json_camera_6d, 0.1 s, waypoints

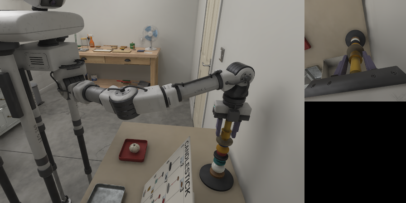R 269 116 649, -1 90 44, 98 8 -15, 44. Base. Camera 617, 0 -90 -44
{"arm": {"position": [0.269, 0.116, 0.649], "rotation": [0.175, -0.433, 0.884, 0.985, 0.083, -0.154], "gripper": 0.044}, "base": [0.000, 0.000, 0.000]}

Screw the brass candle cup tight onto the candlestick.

{"arm": {"position": [0.268, 0.116, 0.649], "rotation": [0.162, -0.435, 0.886, 0.987, 0.076, -0.143], "gripper": 0.046}, "base": [-0.001, 0.000, 0.000]}
